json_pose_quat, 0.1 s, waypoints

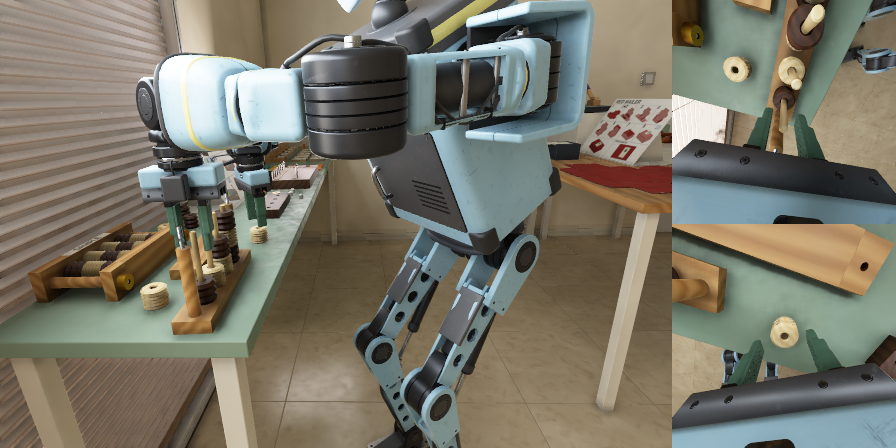R 355 -221 842, -1 -1 -100, 7 -100 1, 60. L 529 52 905, 1 1 -100, -89 45 0, 32. Base. Camera 580 646 1109, -43 -85 -32, -88 47 -5
{"right": {"position": [0.355, -0.221, 0.842], "rotation": [0.005, 0.999, 0.033, -0.005], "gripper": 0.060}, "left": {"position": [0.529, 0.052, 0.905], "rotation": [0.005, -0.524, 0.852, 0.002], "gripper": 0.032}, "base": [0.000, 0.000, 0.000]}

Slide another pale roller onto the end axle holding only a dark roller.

{"right": {"position": [0.354, -0.222, 0.829], "rotation": [0.006, 0.999, 0.034, -0.006]}, "left": {"position": [0.531, 0.050, 0.922], "rotation": [0.002, -0.525, 0.851, -0.002]}}
